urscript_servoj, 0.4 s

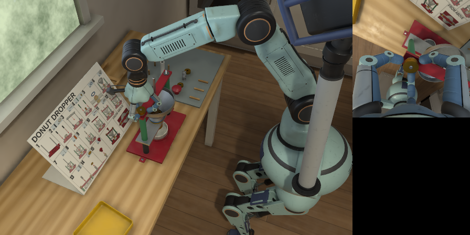R joints -23 22 84 -4 65 116, 481 206 244, 0 0 -100, -3 -100 0, 37, tips 0 -26 132, 23 13 132, -23 13 132. Torso joints 229. Base. Camera 86 862 1120, 24 -60 -77, -93 -37 0
servoj([-0.4080, 0.3813, 1.4606, -0.0695, 1.1420, 2.0317])
rq_move(189)
set_thumb([0.000, -0.026, 0.132])
set_index([0.023, 0.013, 0.132])
set_middle([-0.023, 0.013, 0.132])
set_torso([0.229])
set_base([0.000, 0.000, 0.0000])

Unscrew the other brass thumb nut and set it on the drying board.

servoj([-0.4071, 0.3805, 1.4618, -0.0690, 1.1392, 2.5937])
rq_move(207)
set_thumb([0.000, -0.025, 0.132])
set_index([0.018, 0.010, 0.132])
set_middle([-0.018, 0.010, 0.132])
